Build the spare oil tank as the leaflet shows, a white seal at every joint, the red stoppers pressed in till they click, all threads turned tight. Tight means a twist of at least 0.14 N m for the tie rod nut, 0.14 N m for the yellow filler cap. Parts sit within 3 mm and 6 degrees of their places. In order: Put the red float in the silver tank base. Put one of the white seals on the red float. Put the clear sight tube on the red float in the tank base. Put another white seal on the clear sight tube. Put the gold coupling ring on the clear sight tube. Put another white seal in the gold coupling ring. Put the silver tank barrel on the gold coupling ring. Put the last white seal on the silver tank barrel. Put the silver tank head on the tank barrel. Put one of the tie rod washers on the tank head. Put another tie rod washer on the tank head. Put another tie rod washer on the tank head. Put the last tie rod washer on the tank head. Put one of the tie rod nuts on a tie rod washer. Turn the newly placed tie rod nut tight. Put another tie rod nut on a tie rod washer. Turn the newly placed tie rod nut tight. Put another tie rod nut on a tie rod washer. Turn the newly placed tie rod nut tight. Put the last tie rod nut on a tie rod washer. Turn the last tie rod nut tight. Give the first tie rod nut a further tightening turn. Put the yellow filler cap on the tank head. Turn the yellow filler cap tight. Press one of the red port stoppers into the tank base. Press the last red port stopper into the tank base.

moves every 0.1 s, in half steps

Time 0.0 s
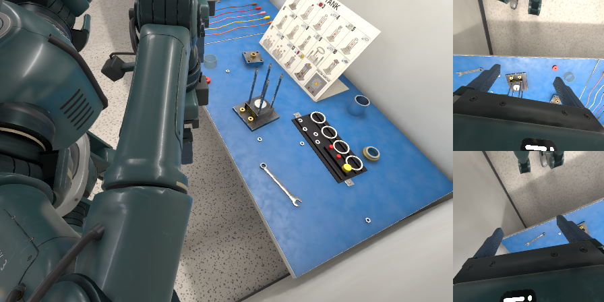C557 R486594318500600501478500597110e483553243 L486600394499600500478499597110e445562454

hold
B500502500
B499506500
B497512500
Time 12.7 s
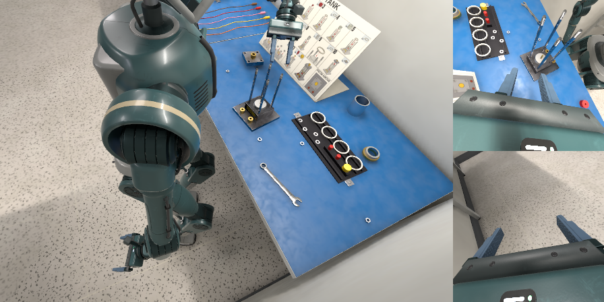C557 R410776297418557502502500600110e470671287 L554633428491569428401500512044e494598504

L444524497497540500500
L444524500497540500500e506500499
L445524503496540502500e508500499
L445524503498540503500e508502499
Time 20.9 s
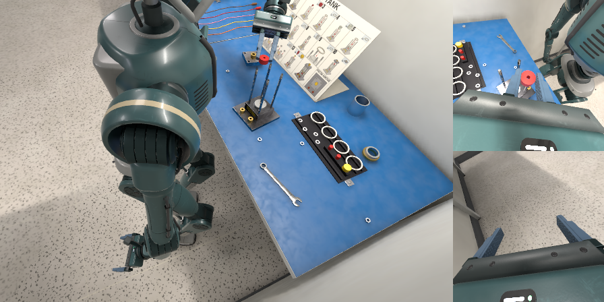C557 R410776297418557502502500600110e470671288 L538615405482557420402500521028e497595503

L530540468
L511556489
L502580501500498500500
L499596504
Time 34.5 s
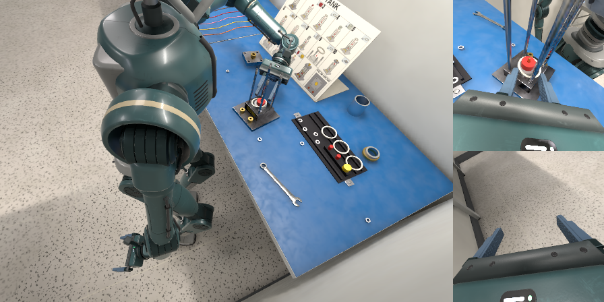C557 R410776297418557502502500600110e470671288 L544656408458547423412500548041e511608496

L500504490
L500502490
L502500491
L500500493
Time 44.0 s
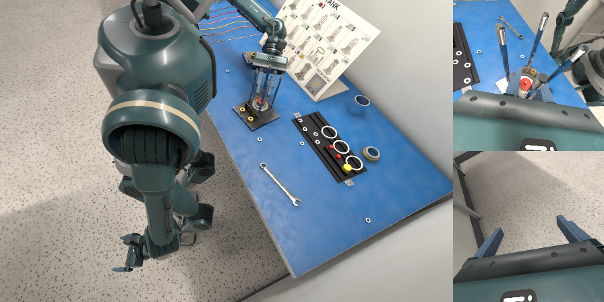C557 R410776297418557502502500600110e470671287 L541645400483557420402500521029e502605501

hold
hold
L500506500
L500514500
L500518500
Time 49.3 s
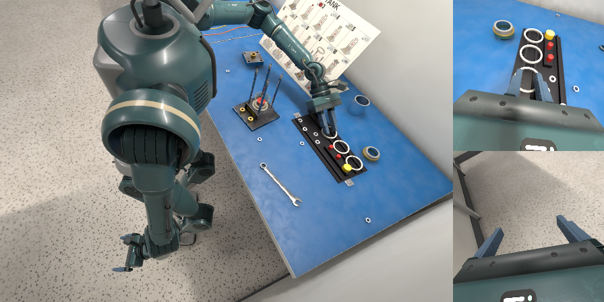C557 R410776297418557502502500600110e470671287 L605664379533558425408500460028e537614472

hold
hold
hold
L493482502500502500500
L485460506500504500500
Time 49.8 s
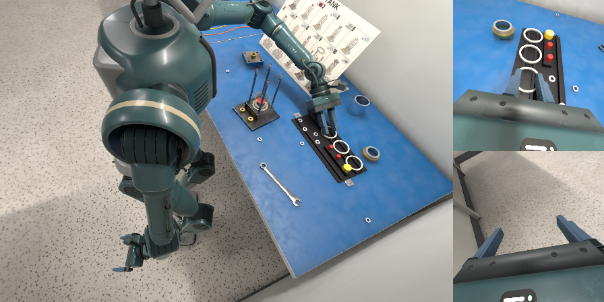C557 R410776297418557502502500600110e470671287 L605664379533558425408500460029e536613473

L471438515500512500500
L453432525499520502500
L443424532500524500500
L437420532500526500500
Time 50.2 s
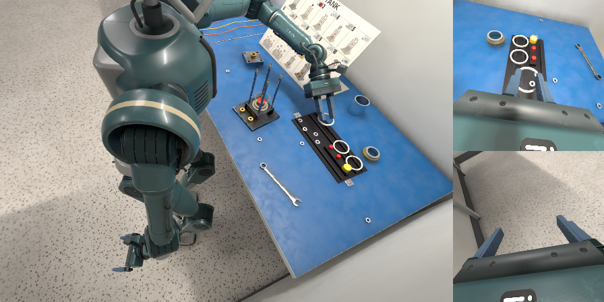C557 R410776297418557502502500600110e470671287 L596650384523558422404500472029e531608480

L436420531500528500500e468470538
L434422533499528502500
L434422533499526502500
L432424533500526500500
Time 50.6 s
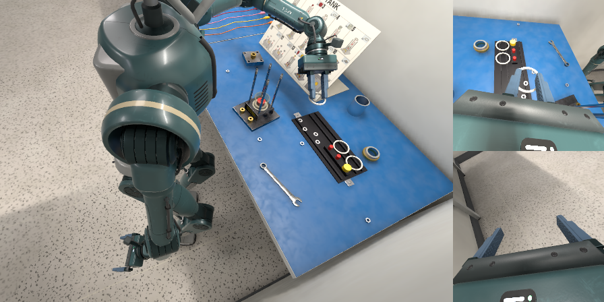C557 R410776297418557502502500600110e470671287 L582633391508557419400500490029e524603488

L429426536500528500500
L427432539500528500500
L423442544499526502500
L421454543499526502500
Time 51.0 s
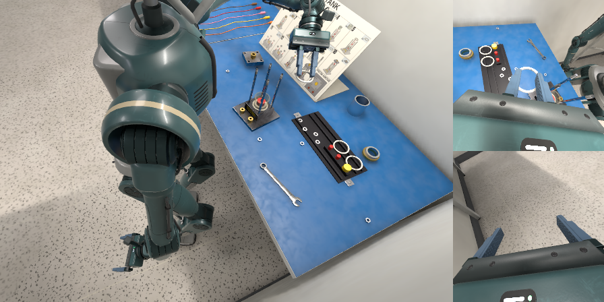C557 R410776297418557502502500600110e470671287 L569620398495558418400501507029e517599494

L433472537500522500500
L452486526500514500500
L473496515
L491498505499504502500e495492504
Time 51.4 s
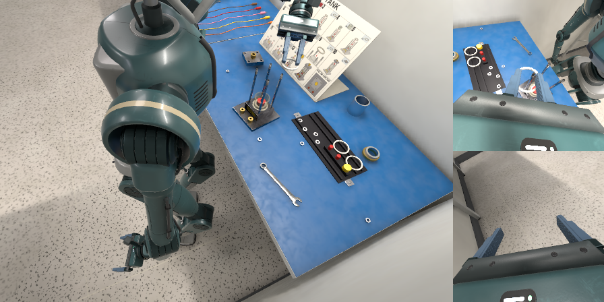C557 R410776297418557502502500600110e470671287 L557615405485558420402501519029e510599498

hold
L501500498
hold
hold
hold
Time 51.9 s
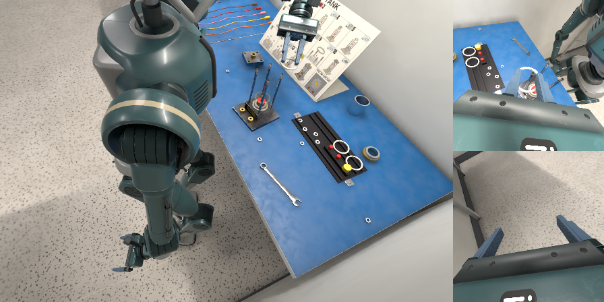C557 R410776297418557502502500600110e470671288 L556615405483557420402500520029e510598498

L475502493
L450504487
L432508480
L432514480
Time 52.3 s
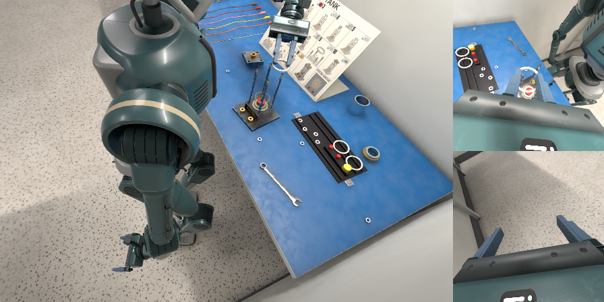C557 R410776297418557502502500600110e470671288 L549616403483557420402500520029e506598500

L454530487
L481546495
L497570500
L500586500
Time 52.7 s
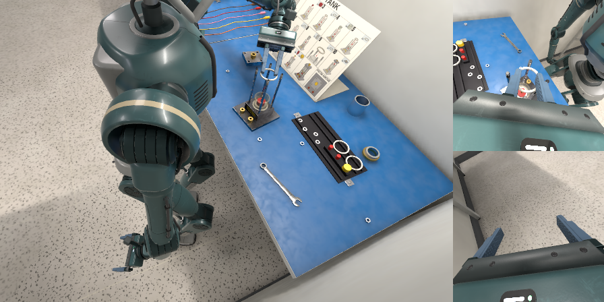C557 R410776297418557502502500600110e470671288 L542625400483557420402500520029e502600501

L500592500
L502584501
L502564501
L500540500503498500500
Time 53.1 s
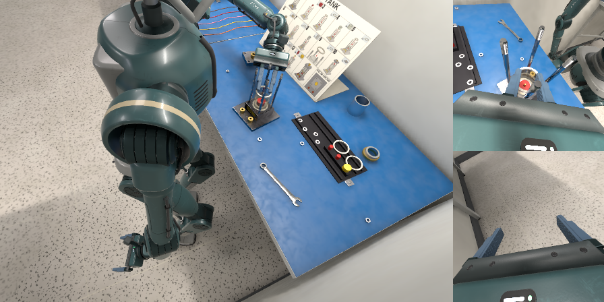C557 R410776297418557502502500600110e470671288 L541641401483557420402500521029e502605501

L500518500
hold
hold
L500500500
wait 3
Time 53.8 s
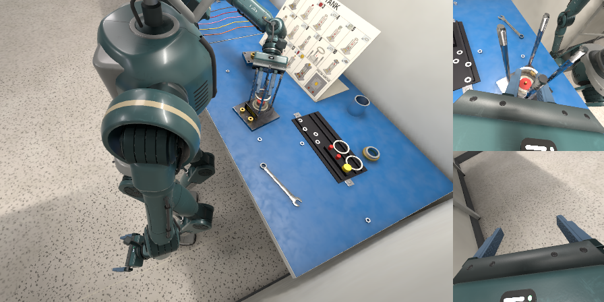C557 R410776297418557502502500600110e470671288 L541645400484558420402500520029e502606501

L501504498500502500500
L501510498
L501512498
L500512500
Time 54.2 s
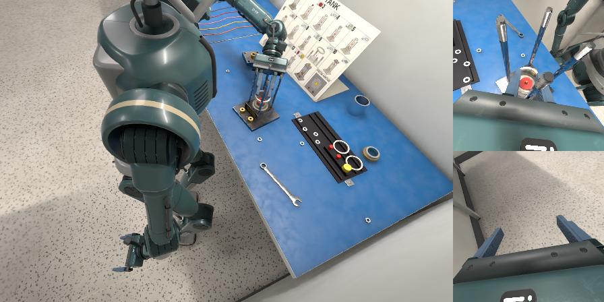C557 R410776297418557502502500600110e470671288 L542646400483558420402500521029e503606501

hold
hold
hold
L500502500500500500491
hold
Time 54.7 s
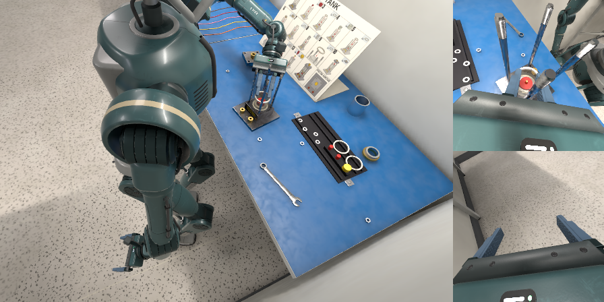C557 R410776297418557502502500600110e470671288 L542647400483558420402500521029e503606501

hold
L500500500
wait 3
L502486507
L504474518
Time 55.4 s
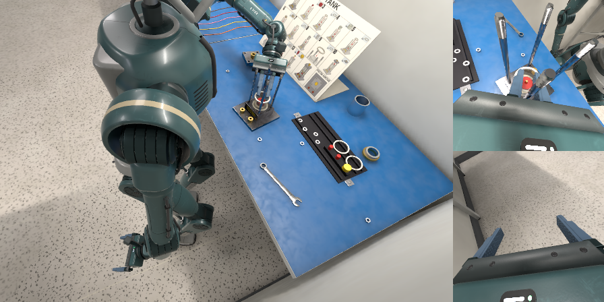C557 R410776297418557502502500600110e470671288 L542646401483558420402500521020e502606501

L510468543
L517468569500500500537
L525462585
L538458582498496499500
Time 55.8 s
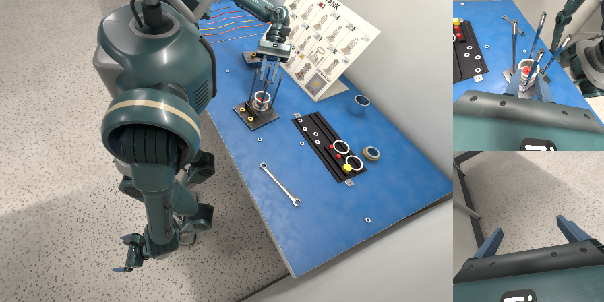C557 R410776297418557502502500600110e470671288 L545639413483558420402500520033e496603503

L567456544497488500500e510486500
L593458501499480502500
L609464470499476502500
L609476460500474500500
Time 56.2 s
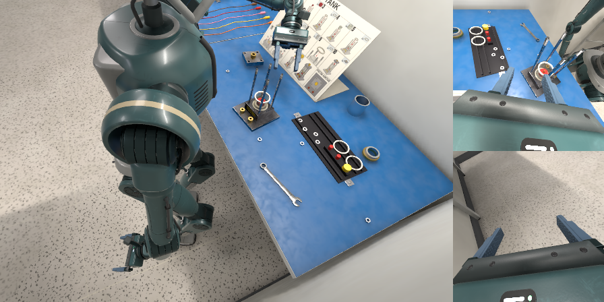C557 R410776297418557502502500600110e470671287 L562630417493557418400500508057e502601501

L609488453498472499500
L609498447498472499500
L606506445498474499500
L602514443498474499500e571500451
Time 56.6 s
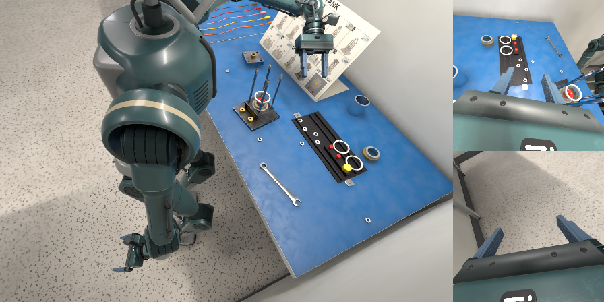C557 R410776297418557502502500600110e470671287 L584629407508556417401500490057e518603493

L602520440498474499500
L600526436498474499500
L596532435498474499500
L593536432498472499500
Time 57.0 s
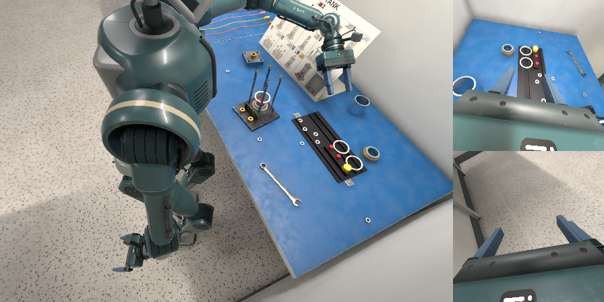C557 R410776297418557502502500600110e470671287 L605634394523555420404500473057e531604481

L588538432500472497500
L585542429500474497500
L579546427498474499500
L576550425498474499500
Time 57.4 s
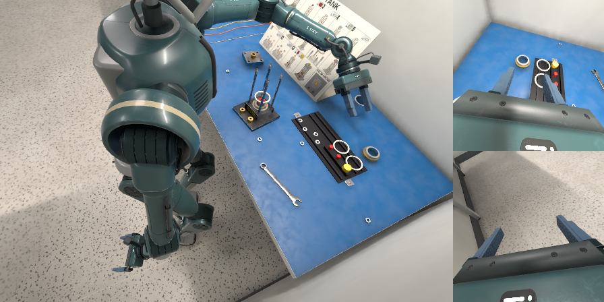C557 R410776297418557502502500600110e470671287 L621641382536554424410500457057e542606465

L564556423500474497500
L551556424500474497500
L533548434498478499500
L515534451498484499500
